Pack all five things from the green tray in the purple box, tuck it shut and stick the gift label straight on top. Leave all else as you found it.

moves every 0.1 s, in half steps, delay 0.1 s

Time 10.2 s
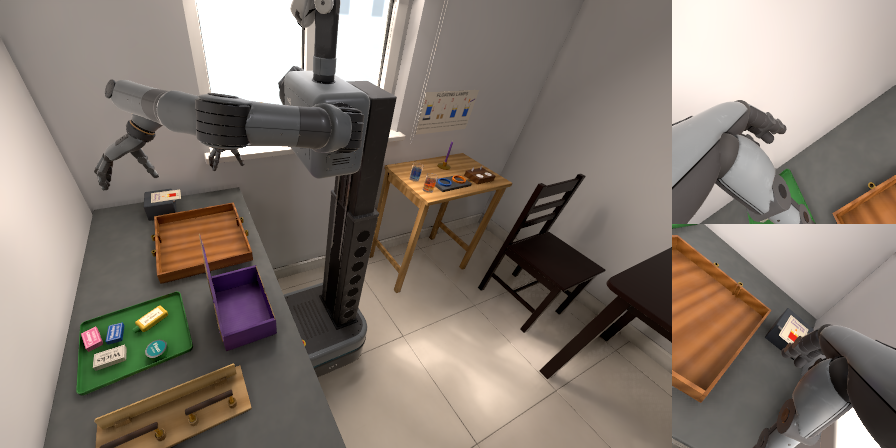C539 R398667549499600500410499457096t517487622i529606624m506607625r482607621e506619584 L367622439500600500590500544096t517513622i529394623m506393625r482393621e455557391

hold
L501500503
L503504508504500500500
L504508518513500500500
L506512528522500500500
L509512540530498502500
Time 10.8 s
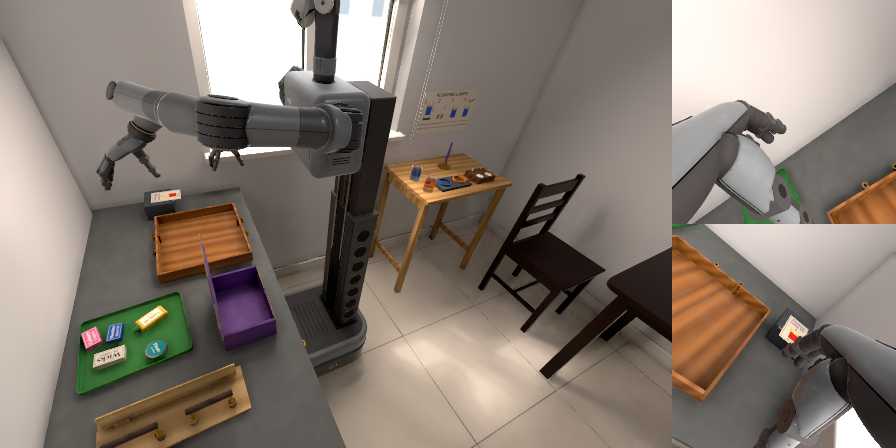C539 R398667549499600500410499457096t517487622i529606624m506607625r482607621e506619584 L367623442500600505590498543096t517513622i529394623m506393625r482393621e455559390

L513512554538498501500
L517510564547496499500e509532482
L517502569556494499500e514534478
L518492574566490498500
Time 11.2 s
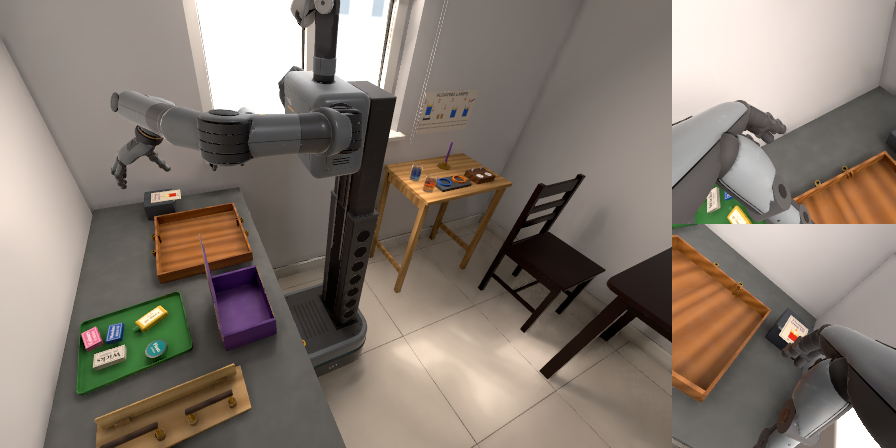C539 R398667549499600500410499457096t517487622i529606624m506607625r482607621e505619584 L370626454499595532589487543096t517513622i529394623m506393625r482393621e456565387

L519478577573486497500
L520462571581482496500e525560472
L517442560589478493500e530560472
L513424545597474491500e538562470
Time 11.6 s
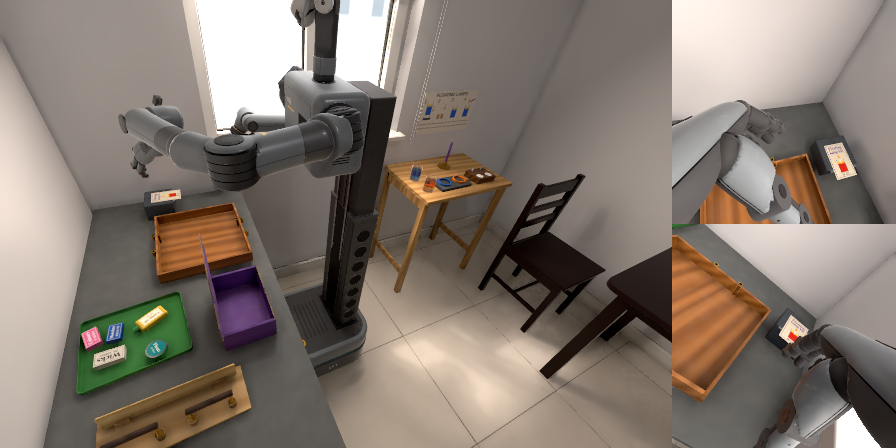C539 R398667549499600500410499457096t517487622i529606624m506607625r482607621e506619584 L373620471495565575585463538096t517513622i529394623m506393625r482393621e460575382

L507408522602470489500e543570473
L499396488606466486500e548572475
L493392452611462485500e557574475
L490394414616456483500e565574479
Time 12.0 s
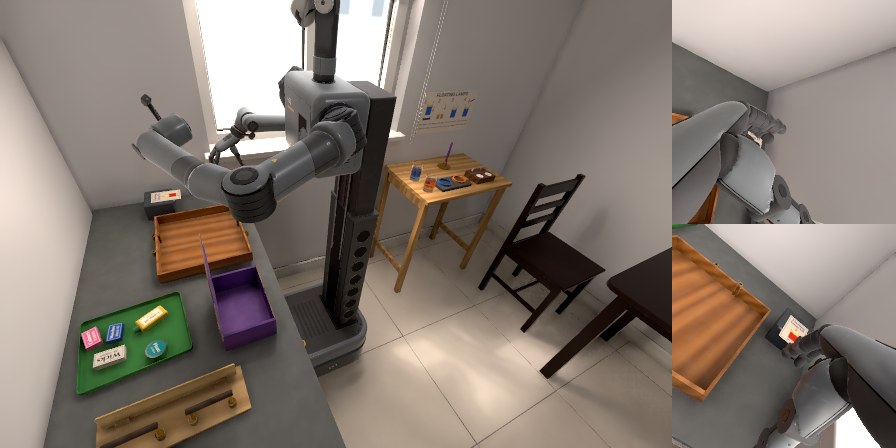C539 R398667549499600500410499457096t517487622i529606624m506607625r482607621e506619584 L374598477477499597574435517096t517513622i529394623m506393625r482393621e469589376

L489406376620454480500e573574483
L495426338623452479500e581574487
L500456305623448479500
L517480280628446482500
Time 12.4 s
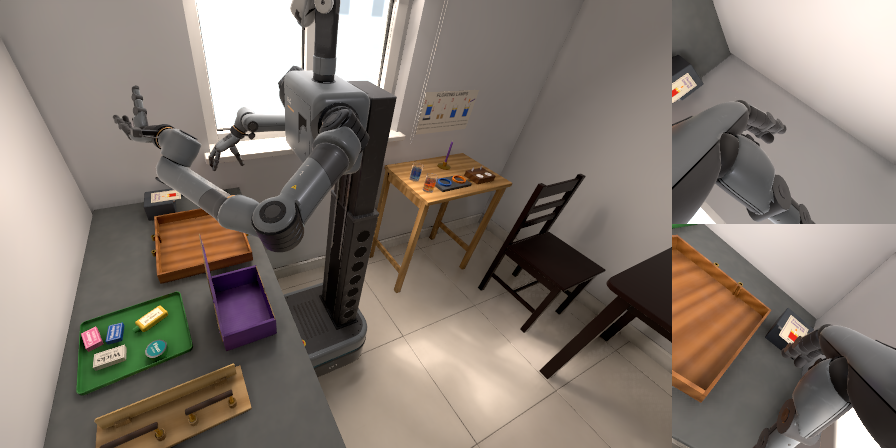C539 R398667549499600500410499457096t517487622i529606624m506607625r482607621e505619584 L371576450444435551565427477096t517513622i529394623m506393625r482393621e484603372

L533502272632448479500e590550499
L538510302624460480500e574526495
L532506357609478484500e549512496
L523500406597492486500e531504496
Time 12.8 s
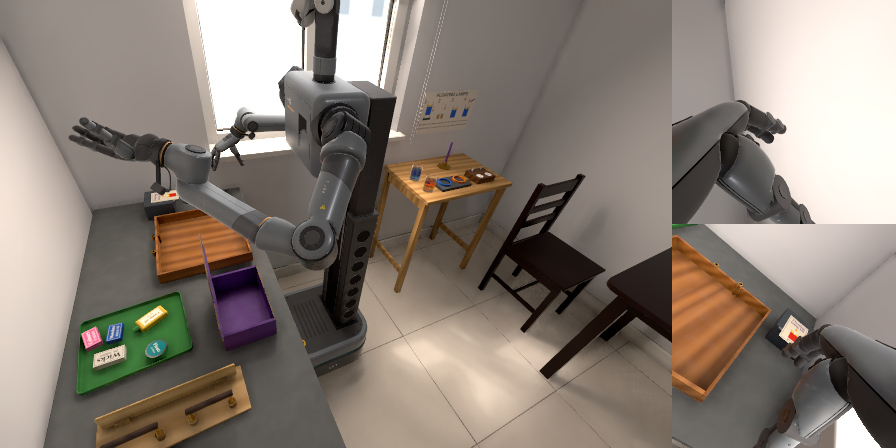C539 R398667549499600500410499457096t517487622i529606624m506607625r482607621e505619584 L376575401431439461570457443096t517513622i529394623m506393625r482393621e503613370

L517496435590502487500e523496494
L517498457585506487500e522492493
L521502472582508488500e519492494
L522502487579508486500e519492494
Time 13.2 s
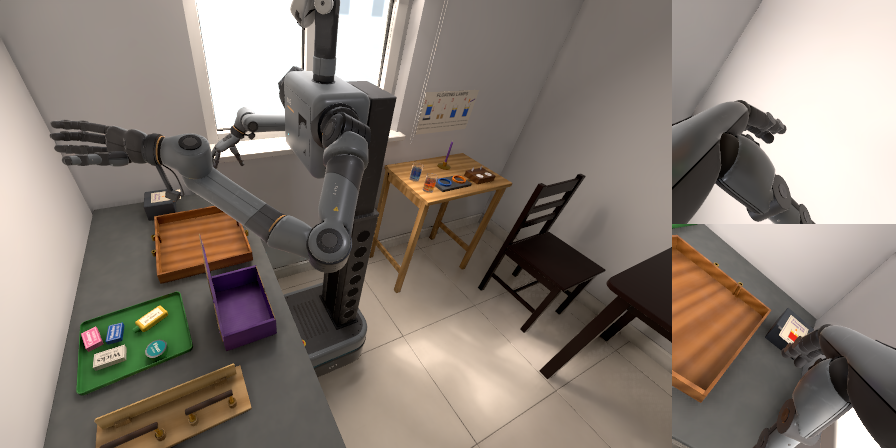C539 R397667549499600500410499457096t517487622i529606624m506607625r482607621e505619584 L381576384427485434568495426096t517513622i529394623m506393625r482393621e509612369

L524506501577510485500
L526506515573512483500
L528506528570514482500e519490494
L531506536565514482500
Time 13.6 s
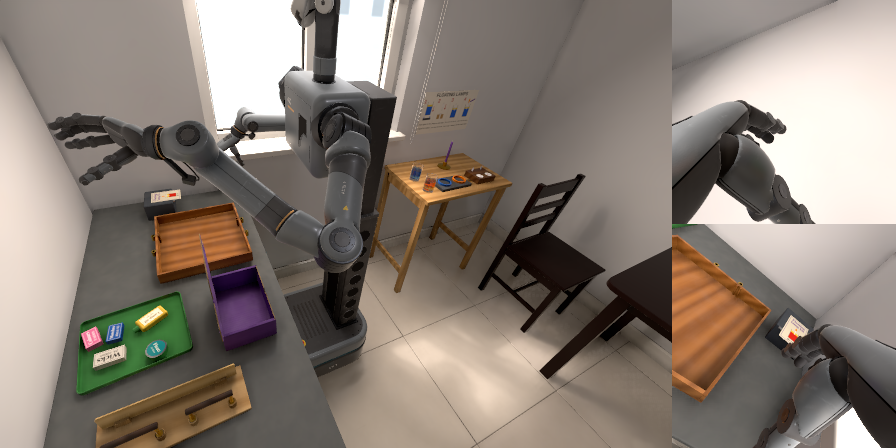C539 R398667549499600500410499457096t517487622i529606624m506607625r482607621e505619584 L386579384423530444564531429096t517513622i529394623m506393625r482393621e513610367

L535506538562514480500
L539512529557510475500e522490496
L547524504555498467500e528494498
L557544462550484458500e534500504
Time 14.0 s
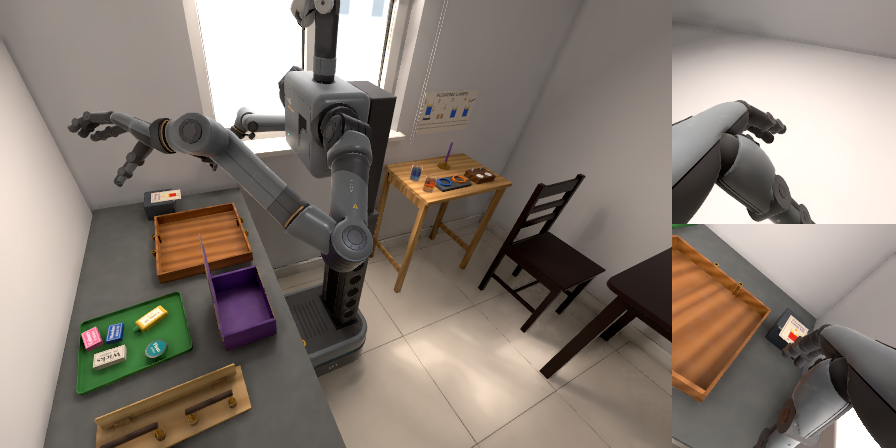C539 R398667549499600500410499457096t517487622i529606624m506607625r482607621e505619584 L394582392426562473564552444096t517513622i529394623m506393625r482393621e518608367

L567558426540472453500e539506506
L571562408530468455500e540508509
L573558409523468455500e534506508
L574550421518470460500e529504508
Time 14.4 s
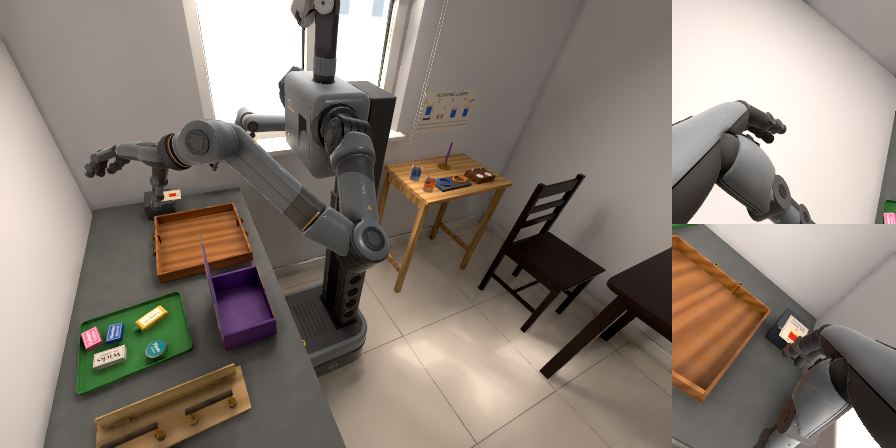C539 R398667549499600500410499457096t517487622i529606624m506607625r482607621e505619584 L409594380454588486587541473096t517513622i529394623m506393625r482393621e527609368

L574544434516472463500e529502508
L570536446514476469500e528502507
L566530453512480472500e524500506
L557524462510482476500e520500505
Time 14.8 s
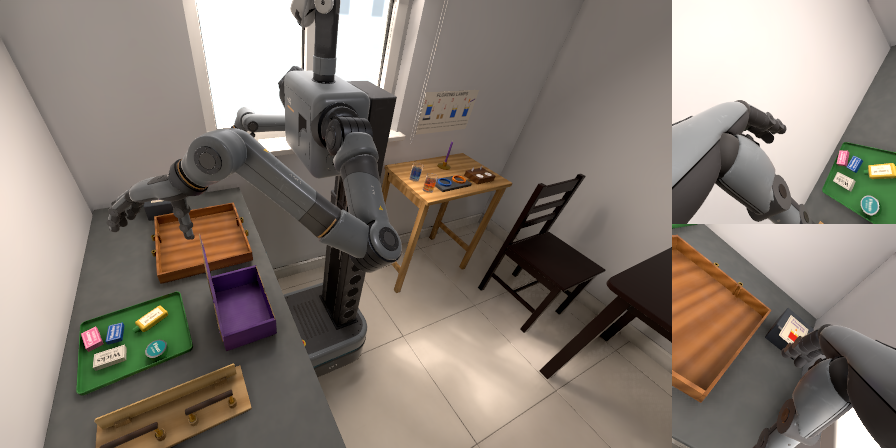C539 R398667549499600500410499457096t517487622i529606624m506607625r482607621e505619584 L426604366481598492598519496096t517513622i529394623m506393625r482393621e533610370

L548518471508486479500e516498504
L539514480508490484500e512500504
L530510486505492489500
L518506491502494492500
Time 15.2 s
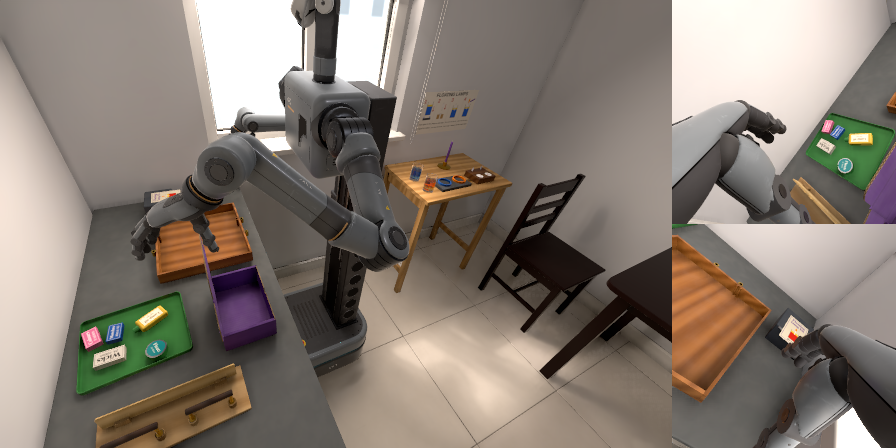C539 R398667549499600500410499457096t517487622i529606624m506607625r482607621e505619584 L438609359496600499600504507096t517513622i529394623m506393625r482393621e537611371

hold
L500500500501500498500
L500500500
hold
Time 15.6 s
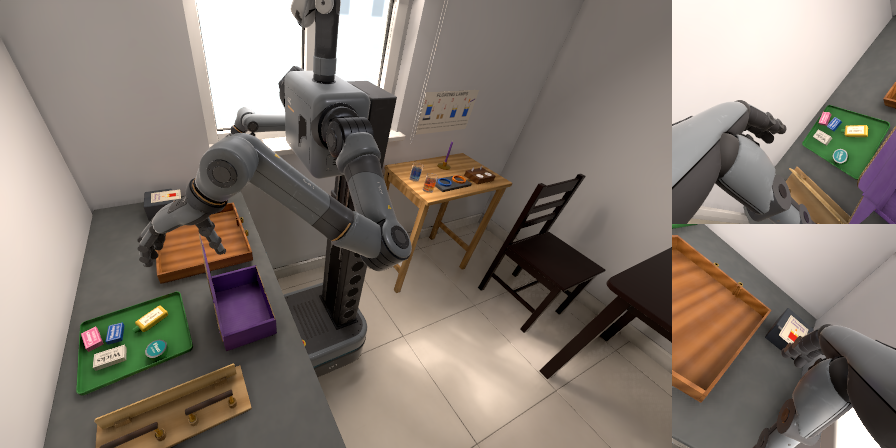C539 R398667549499600500410499457096t517487622i529606624m506607625r482607621e505619584 L440609358500600500599500510096t517513622i529394623m506393625r482393621e538610371

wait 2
Rr501490501
Rr504458495
Rr505437468
Rr504449449
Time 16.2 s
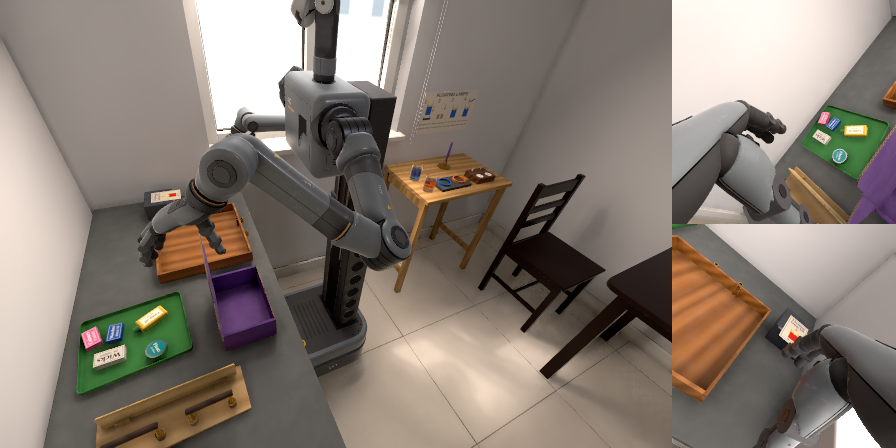C539 R398667549499600500410499457096t517487622i529606624m506607625r484591622e506619584 L440609358500600500600500510096t517513622i529394623m506393625r482393621e538610371

Rr501477454
hold
Rr500500492
hold
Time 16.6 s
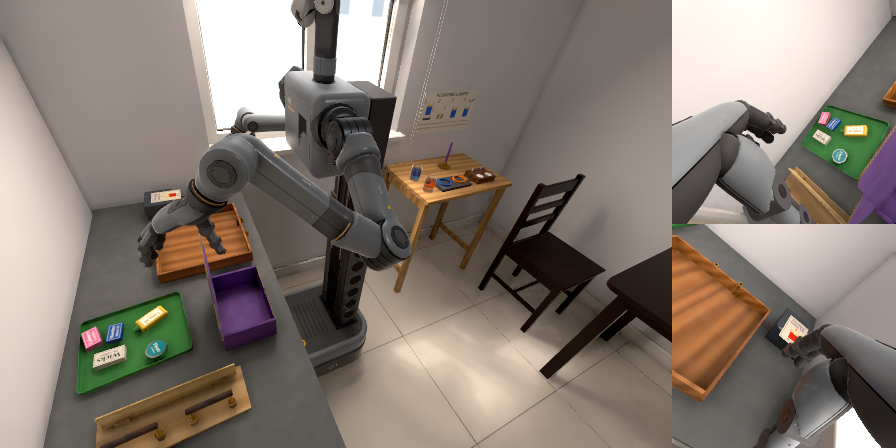C539 R398667549499600500410499457096t517487622i529606624m506607625r487540569e506619584 L440609358500600500600500510096t517513622i529394623m506393625r482393621e538610371

R498500499
R494500495498498499500
R486500484496498498500
R472498475496496498500
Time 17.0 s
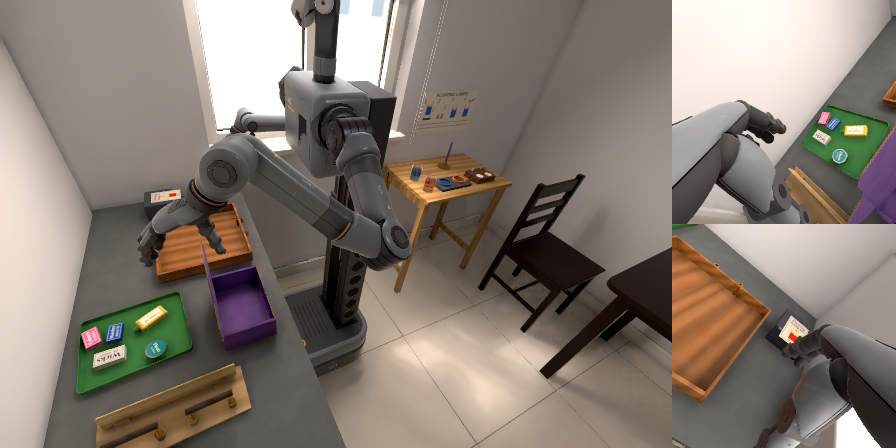C539 R397667549499600500410499457096t517487622i529606624m506607625r487540567e505620584 L440609358500600500600500510096t517513622i529394623m506393625r482393621e538610371

R462496465495494497500
R452494458493492496500
R444488451493490496500e416518516
R437482448496490496500e402514516
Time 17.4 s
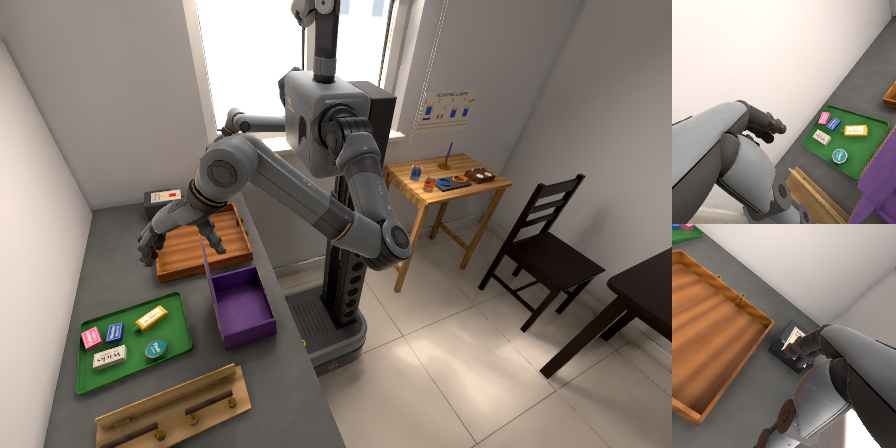C539 R389666541502600496412499453096t517487622i529606624m506607625r487540567e493624586 L440609358500600500600500510096t517513622i529394623m506393625r482393621e538610371

R429472446496492496500e392512510
R424462446497492496500e385504505
R421450449501494498500e383494501
R418438454503496499500e380482497
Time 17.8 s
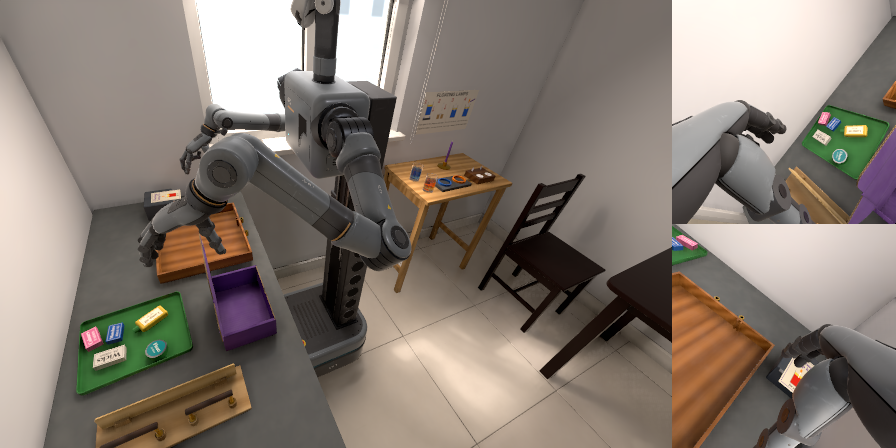C539 R374660529506600493415501447096t517487622i529606623m506607625r487540567e470626588 L440609358500600500600500510096t517513622i529394623m506393625r482393621e538610371

R417426460503498499500e383470492
R418416467504500502500e390460491
R423408474505502503500e400452490
R430402483504506504500e410446488
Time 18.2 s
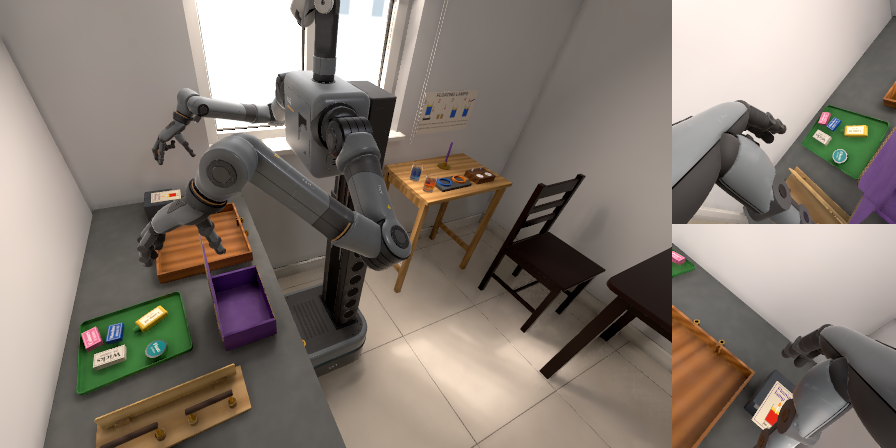C539 R356645520506600496416503445096t517487622i529606623m506607625r487540567e444620587 L440609358500600500600500510096t517513622i529394623m506393625r482393621e538610371

R438400489504508504500e425442489
R446400495504510504500e437440491
R455404500504510506500e449444490
R465414502502510505500e462452492
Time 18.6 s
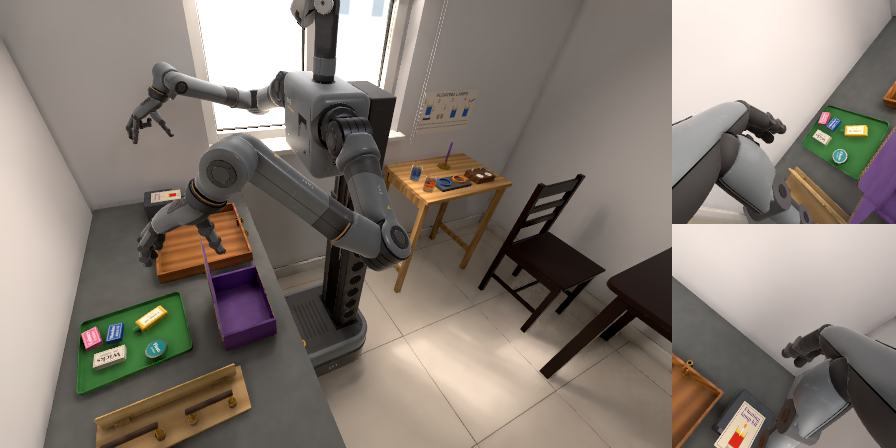C539 R343623518504600499413503450096t517487622i529606623m506607625r487540567e426607584 L440609358500600500600500510096t517513622i529394623m506393625r482393621e538610371

R473428504500508504500e471458494
R482444504500506504500e479466496
R489462504501504503500e489478499
R495480502
